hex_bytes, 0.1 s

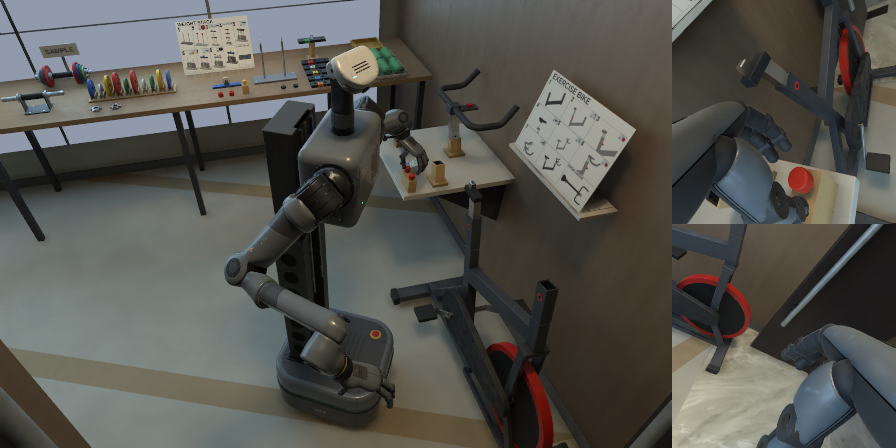R 46 1117 617, 0 100 0, 100 0 -3, 96, tips 17 -13 122, 29 106 123, 6 107 125, -18 107 121. L 287 1156 1642, -1 100 -1, -84 0 55, 50, tips 17 -14 123, 27 -81 124, 6 -80 124, -16 -80 121. Base. Camera 2011, -2 66 75, 100 3 0

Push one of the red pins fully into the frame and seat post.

8008008008008008000008008008008008008008008008008008008007FE7FF85E8008008008FB8007EF8007FF8147FC800814800802813800800800800
